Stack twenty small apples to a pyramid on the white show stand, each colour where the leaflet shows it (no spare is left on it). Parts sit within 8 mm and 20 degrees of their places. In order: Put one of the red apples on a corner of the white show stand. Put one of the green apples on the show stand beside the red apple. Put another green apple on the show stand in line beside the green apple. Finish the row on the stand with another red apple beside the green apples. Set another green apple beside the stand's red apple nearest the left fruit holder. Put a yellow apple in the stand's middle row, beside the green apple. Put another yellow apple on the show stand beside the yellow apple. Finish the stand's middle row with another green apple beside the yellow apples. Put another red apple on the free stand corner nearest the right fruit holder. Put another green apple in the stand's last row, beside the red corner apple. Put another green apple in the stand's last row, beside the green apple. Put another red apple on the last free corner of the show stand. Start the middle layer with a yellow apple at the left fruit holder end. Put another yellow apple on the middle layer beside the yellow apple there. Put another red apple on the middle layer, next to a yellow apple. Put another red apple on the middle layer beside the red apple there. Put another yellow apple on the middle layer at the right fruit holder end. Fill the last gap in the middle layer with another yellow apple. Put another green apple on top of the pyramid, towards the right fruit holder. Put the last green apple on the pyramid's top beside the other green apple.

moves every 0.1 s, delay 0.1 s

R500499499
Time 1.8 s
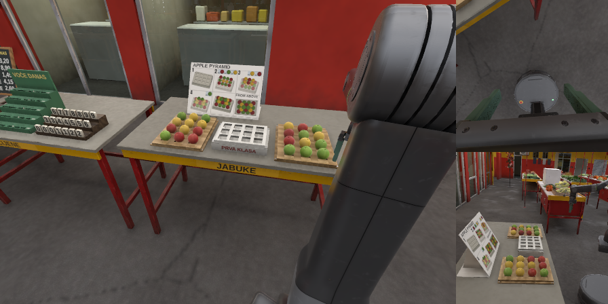C536 R593602370500600500583500444110e542515298

B501502500
B505507500
R499500500 B511514500
B517521500
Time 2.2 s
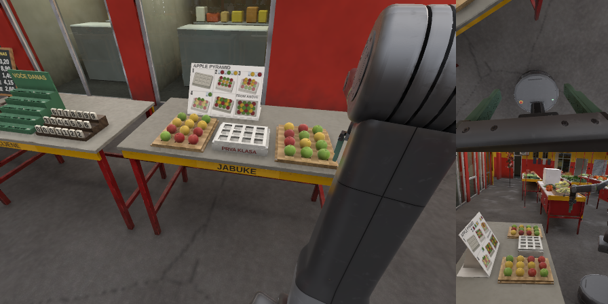C536 R593602370500600500583500444110e541515298

B521527500
B525533499
B530538499
B534543500
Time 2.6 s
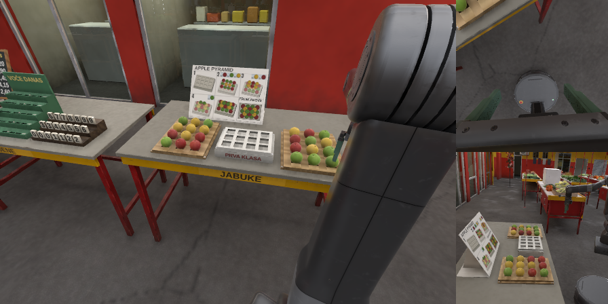C536 R593602370500600500583500444110e542515298

B536547500
B538550499
B540552499
B542553500
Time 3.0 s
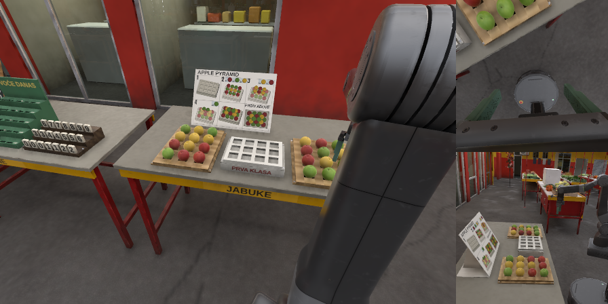C536 R593602370500600500583500444110e542515298

B542554500
B542554499
B541553499
B539550500
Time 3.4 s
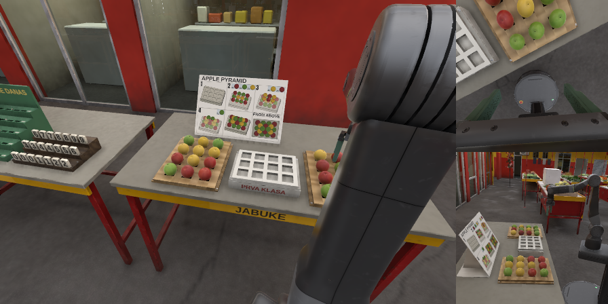C536 R593602369500600500583500444110e542515297

B537547500
B534544499
B531540499
B527534500
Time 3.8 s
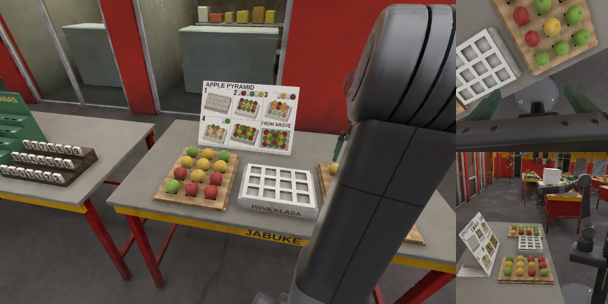C536 R593602369500600500583500444110e542515297

B522528500
B517522500
B512516500
B507509500
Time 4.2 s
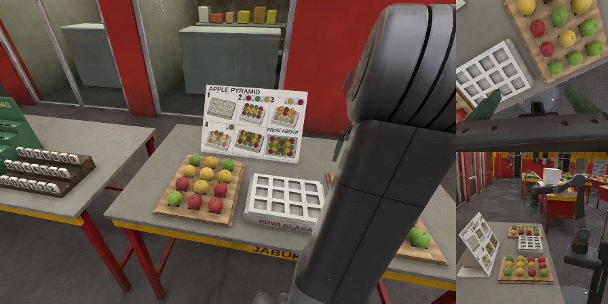C537 R593602369500600500583500444110e542515297

hold
hold
hold
hold
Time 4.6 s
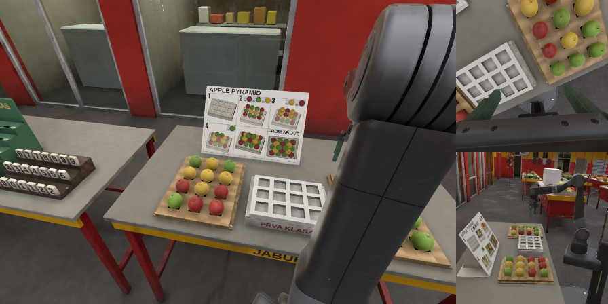C536 R593602370500600500583500444110e542515298

R505508505499502499460
R511517510499504499460
R517526516498506498460
R521531519497508497500
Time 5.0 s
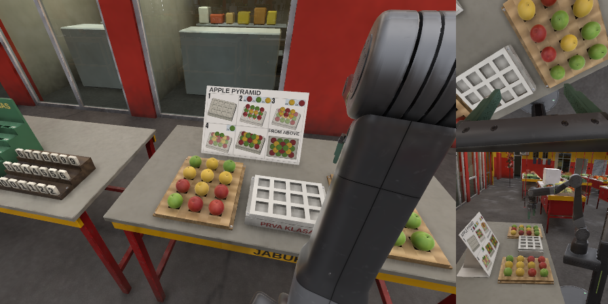C536 R597609374501600498579498439110e545518305

R522535521496510496500
R523535521496512495471
R522536520496512495500
R522536519496512496500
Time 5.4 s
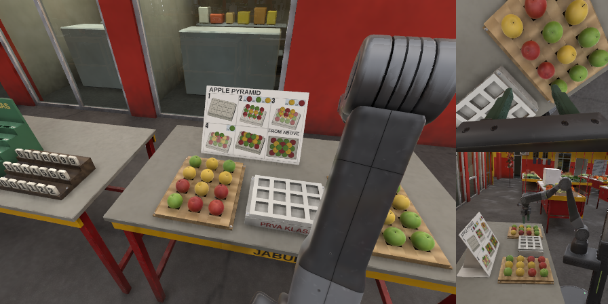C536 R607625383506599490567488427067e554526322

R521535518497511496500
R519534516497509496500
R514528511498506497500
R509521506499504498500
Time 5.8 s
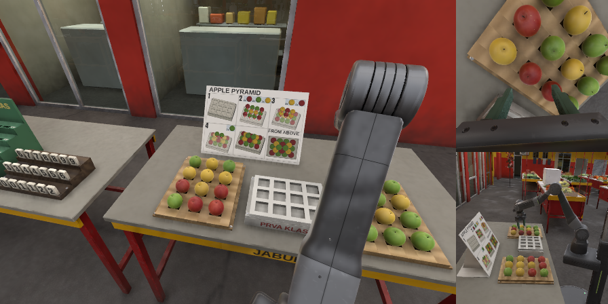C536 R616640390509598484556481419067e561536336

R504511501500502499500
hold
R500499499
hold
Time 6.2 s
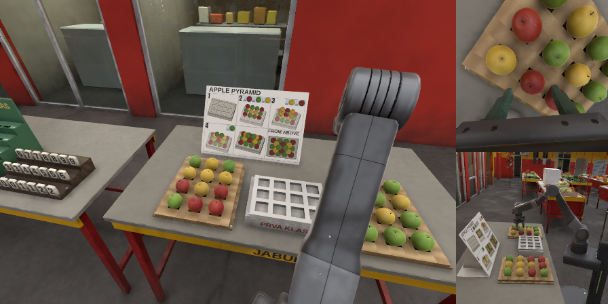C536 R617643391510598483554481418067e562538338

hold
hold
hold
R499498499
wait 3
R501511496
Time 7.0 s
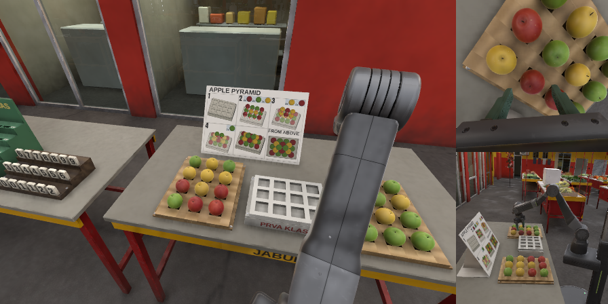C536 R617643391510598484554481418067e562538338

R503523494501500499500
R503525494
R502521495
R501514496
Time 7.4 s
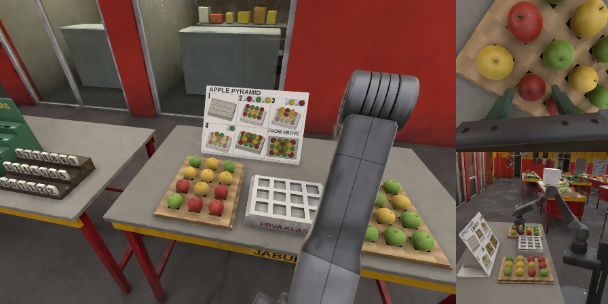C536 R618652389511598484554481418067e564541340

R500508498
hold
hold
R500499499501500499484
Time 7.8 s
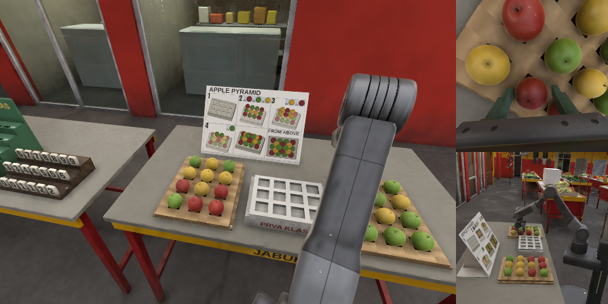C536 R618655388511598484554481418067e565542341

hold
R499500499500500500500
hold
R500499499
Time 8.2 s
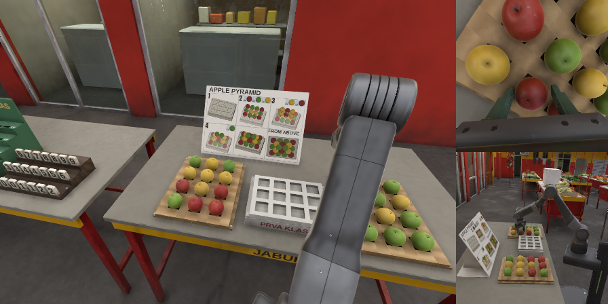C536 R618656388511598485554481418055e565542341

hold
R500497499
R497489500
R493479501
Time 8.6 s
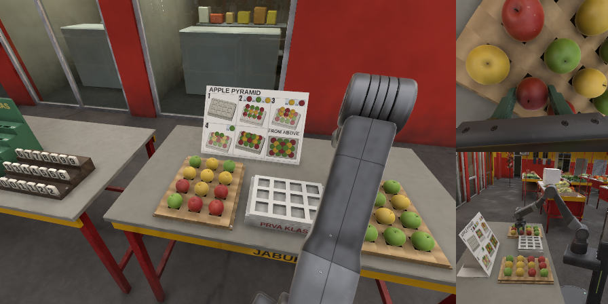C536 R618654388511598485554481418055e564541340

R483472502501500501500
R473470502502500502500
R465472502503500502500
R462476503505500503500
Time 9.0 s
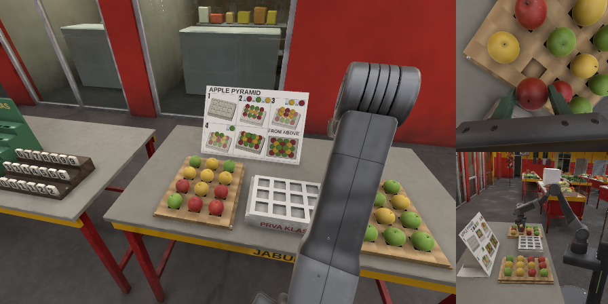C536 R607642390509599488554485417055e556533334

R459479502506500505500
R459481502506500505500
R459484502505500504500
R461488502505500504500
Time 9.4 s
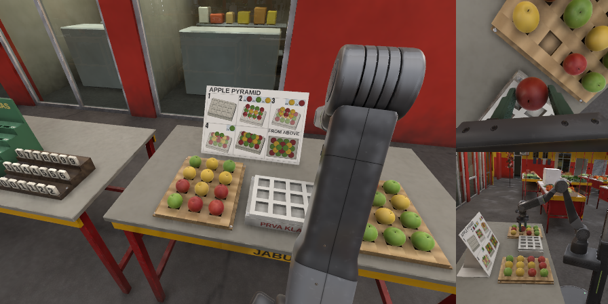C536 R589634391503600496555495416055e548526325

R468495501504500503500
R478501500502500502500
R489502500
hold
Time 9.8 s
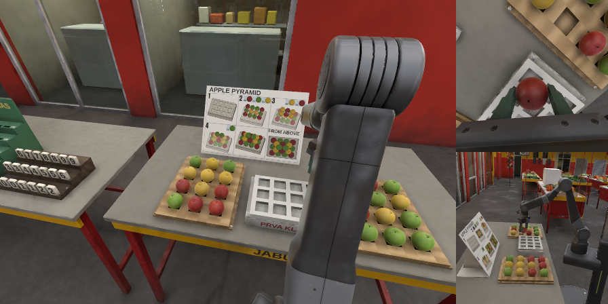C536 R579633392500600500555500416055e544524322

hold
hold
R499511499503500502500
R499523499506500503500
R500525499507500503500
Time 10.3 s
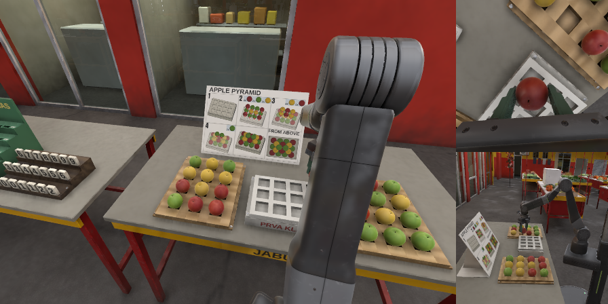C536 R579637392498600503555503416055e545525324

R500520500507500503500
R500513499505500502500
R500508499502500500512
R499503499
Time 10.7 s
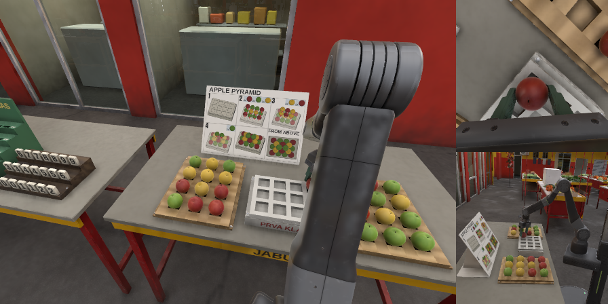C536 R579645392495599511554512417055e546526325

hold
hold
R500497499
R502488498
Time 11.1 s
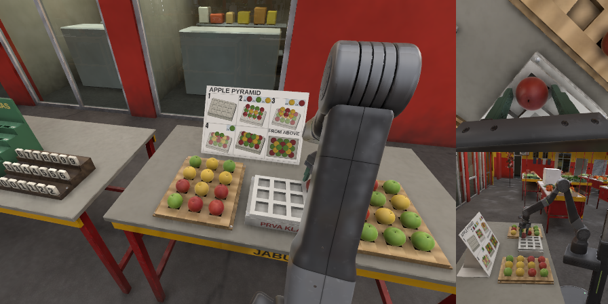C536 R578645392495599511555512417067e546526325

R506479497
R519476496499500499500
R534478494498500497500
R544486494497500495500
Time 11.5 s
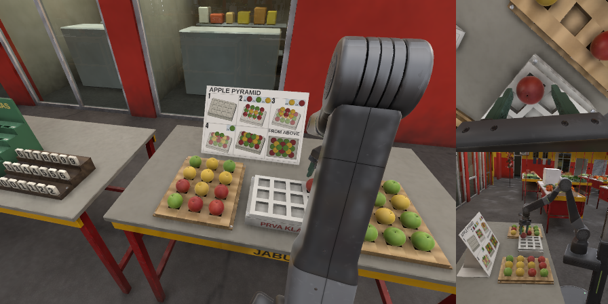C536 R585637391497599510555510417067e548524321

R547495494495500494500
R548501494494500493500
R549504494495501492500
R548506494495501491500
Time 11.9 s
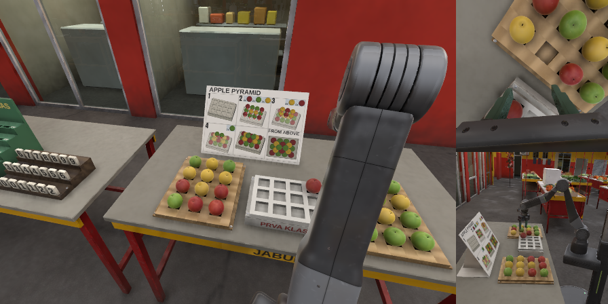C536 R606635389506600503555499416067e556528325

R547508494494500491500
R546510495495500492500
R542512495496500494500
R532512496497500495500
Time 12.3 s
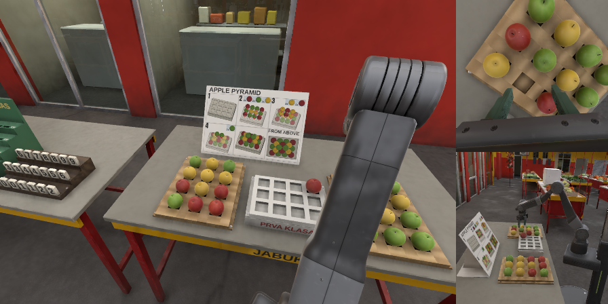C536 R626639387517598495554486417067e565535332

R522511497
R511507498500500498500
hold
hold
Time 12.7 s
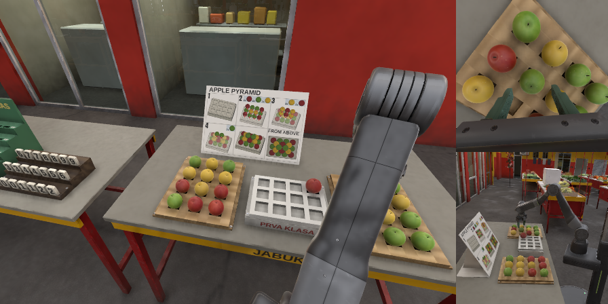C536 R635644386521598493553482417067e568537334

hold
hold
hold
R502511499
R504522498499500501500
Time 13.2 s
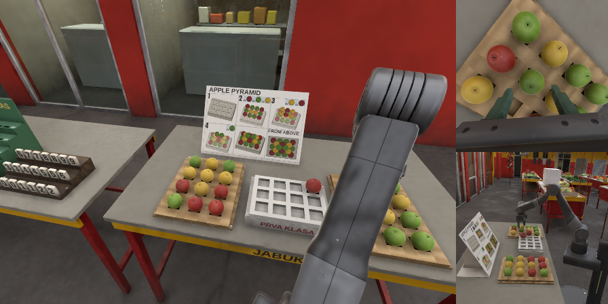C536 R635644386521597493553482417067e569538334

R505524498499500502500
R504519498
R502513498
R501508498
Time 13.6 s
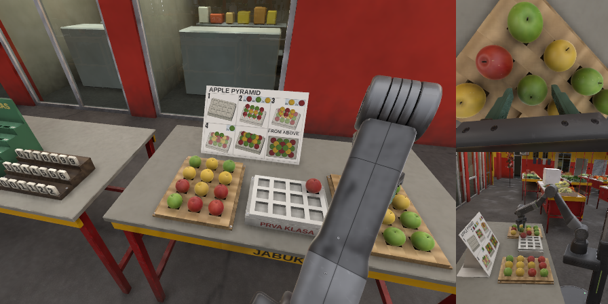C536 R637654385519598492553482417067e572543338

hold
hold
R499499499500500500485
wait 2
R500499500
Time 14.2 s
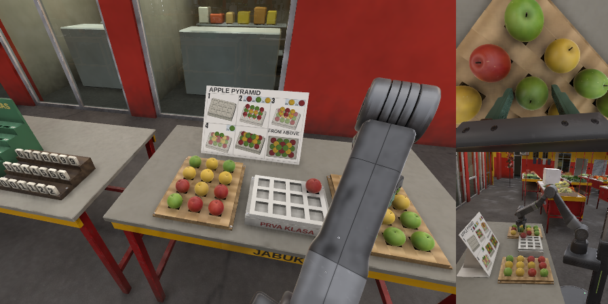C536 R637656385519598491553482417067e573543338

hold
hold
R499497499
R498487500
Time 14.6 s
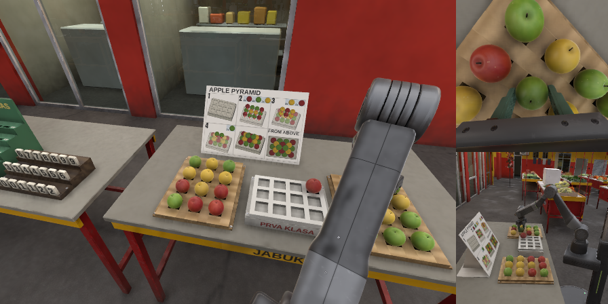C536 R637655385519598491553482417055e572543338

R496475501
R490463502501500501500
R482457502
R471459503501500502500
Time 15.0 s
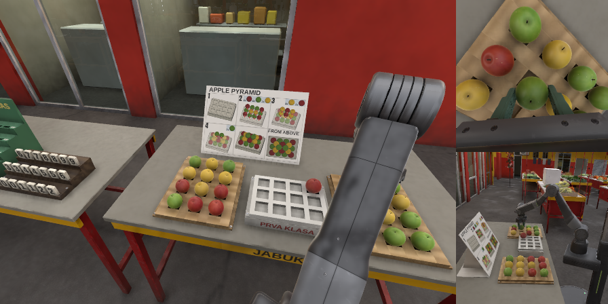C536 R634643386518598492554484417055e567536332

R462466505501500503500
R456473506501500504500
R452480506501500505500
R450486506501500505500
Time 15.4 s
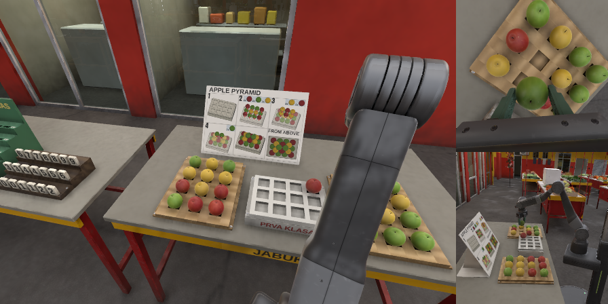C536 R617629388514599494554487417055e556529326

R448491506502500505500
R448494506502500504500
R448497505502500504500
R448501506502500505500
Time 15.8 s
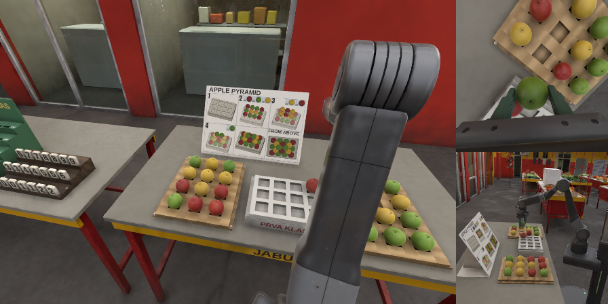C536 R594626391508600497555493417055e547524322

R448503506502500505500
R450507505501500504500
R455510504501500503500
R466513503
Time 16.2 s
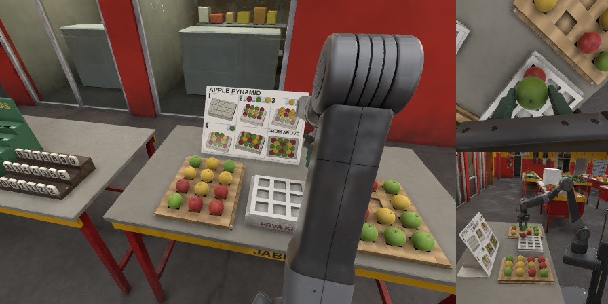C536 R572628394502600499555498417055e539523321

R479514502501500502500
R490509501
hold
R500500498
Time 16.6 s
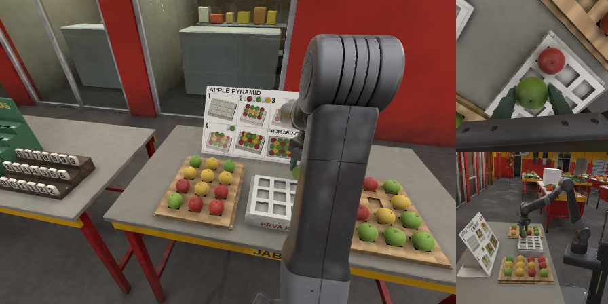C536 R564633395500600500555500417055e538524322

hold
R500501499
R500511499
R501521498
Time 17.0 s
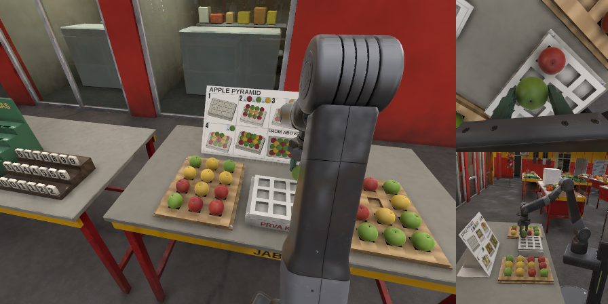C536 R564634395500600500555500417055e538524324

R501524498
R500520498
R500514498
R500508499501500499512
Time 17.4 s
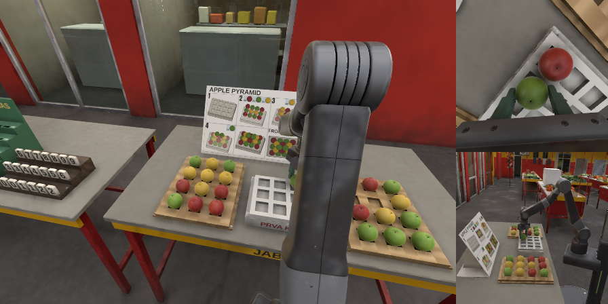C536 R564644395500600499555500417055e539527328

hold
R500500498500500500500
hold
R500498499
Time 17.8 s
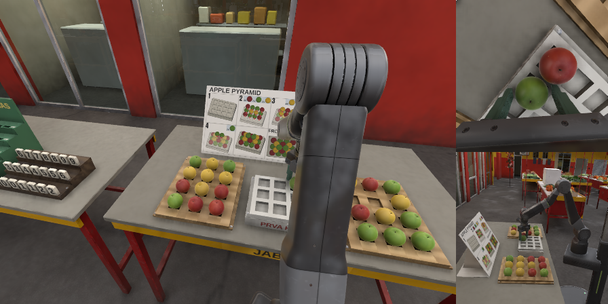C536 R564646395500600500555500416067e539527329

R499488499
R498477500
R491467505
R482465510
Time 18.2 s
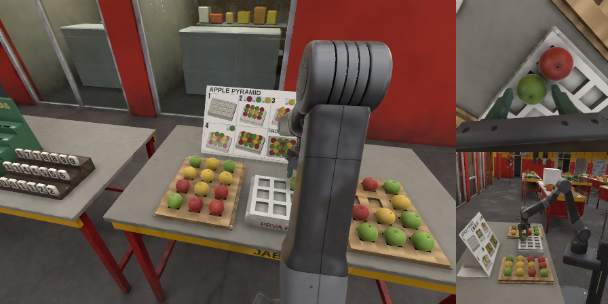C536 R563639395500600500555500416067e537525324

R471473517
R462484522
R458494525
R457499525
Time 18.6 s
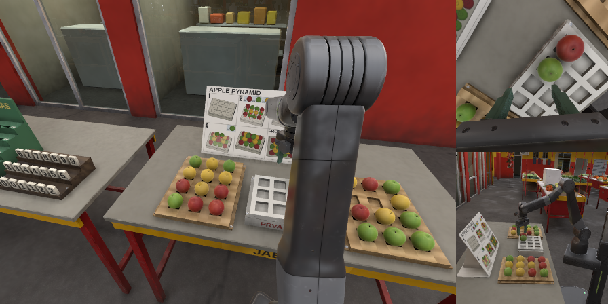C536 R549629404501600500555500416067e531525326

R457503525
R458506525
R459509524
R459510524
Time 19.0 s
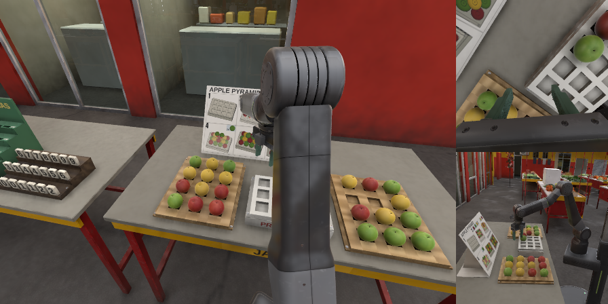C536 R530631416501600499555499417067e523531335

R459511524
R460513524
R462514523
R465515520
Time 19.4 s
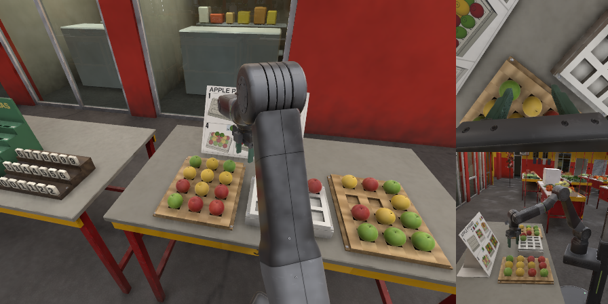C536 R512637427501600499555499417067e514540344

R473515515
R482513510
R492507504
R498501500
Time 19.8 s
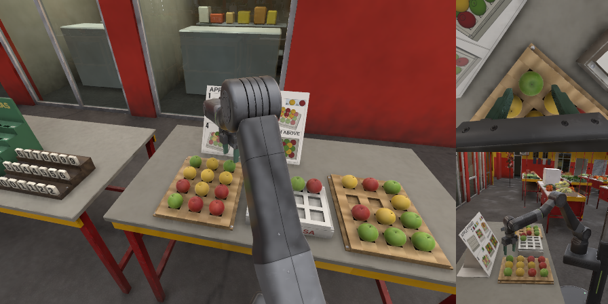C537 R501643433501600499555499417067e509546349

hold
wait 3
R501499498
hold
hold
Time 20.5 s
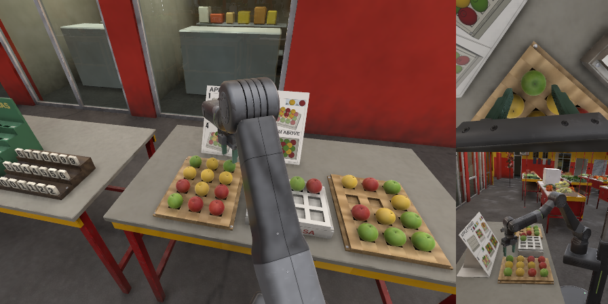C536 R501643433500600500555500417067e509546349

hold
R501512498499500505500
R501524497498500511500
R501526497498500513500
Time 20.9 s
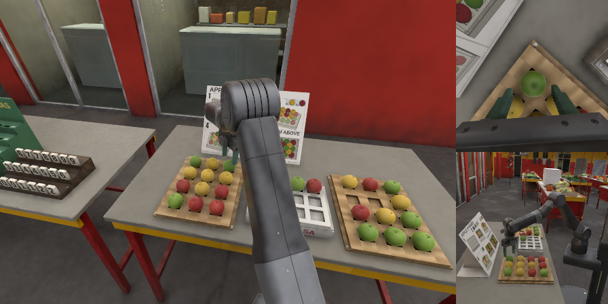C536 R502649433492600498555503416067e511547352

R499521497498500512500
R498514497499500507500
R498508498
R499503498
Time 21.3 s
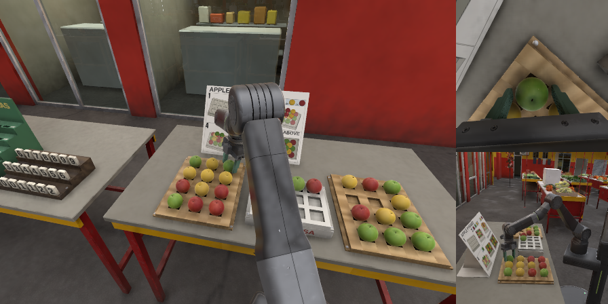C537 R501656432481598497554507416067e513550354

hold
hold
R500499499500500500485
hold
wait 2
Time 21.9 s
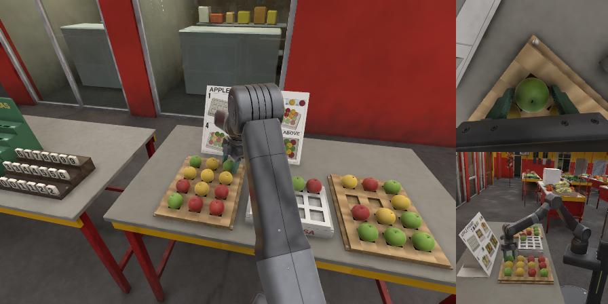C536 R501657432481598496554507416067e513550355

hold
hold
R503492498
R506481496500500500497
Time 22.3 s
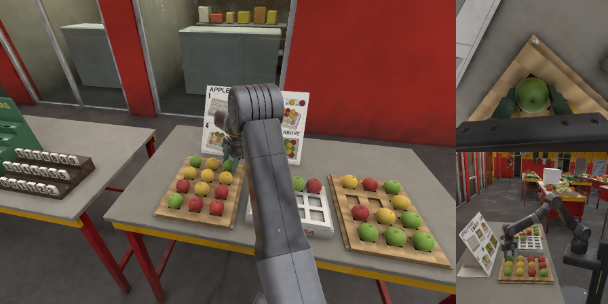C537 R501657432481598496554507416055e514550354

R514473490500500500497
R525470482501500499497
R534470476501500497497
R538474472501500496500
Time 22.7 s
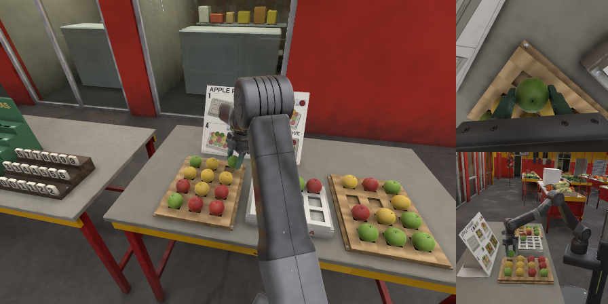C537 R509645427483598497554507416055e519540345

R539478471500500495500
R540480470500500494500
R541482470501500493500
R541484469501500494500
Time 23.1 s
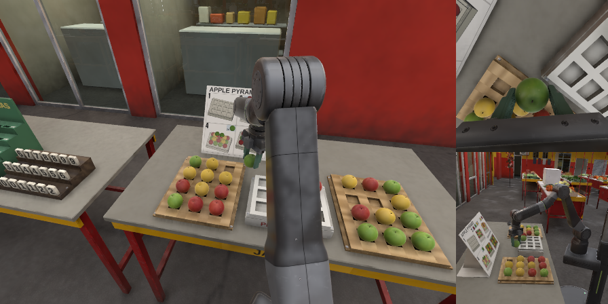C536 R526636414490599498555504416055e526530333

R541487469501500495500
R540491470501500495500
R534498474501500496500
R525506481500500497500
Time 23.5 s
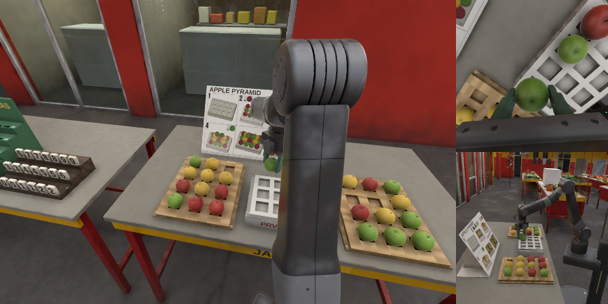C536 R544631402498600500555502416055e531524323

R515508489
R506504495500500499500
hold
hold
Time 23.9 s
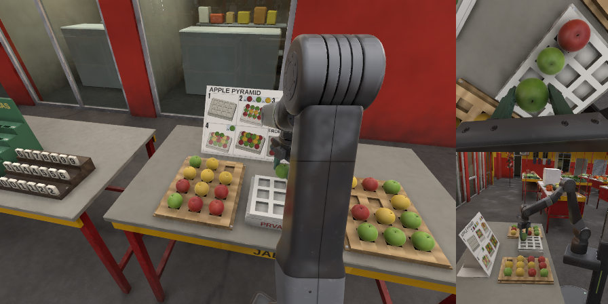C536 R550634398500600500555500416055e532523322

hold
hold
R499511500
R499523500
R499526500
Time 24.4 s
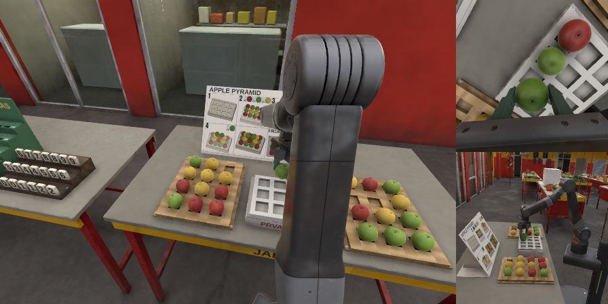C536 R549637398500600500555500416055e532525326

R500521499
R500514498
R500508499500500500512
R500503499
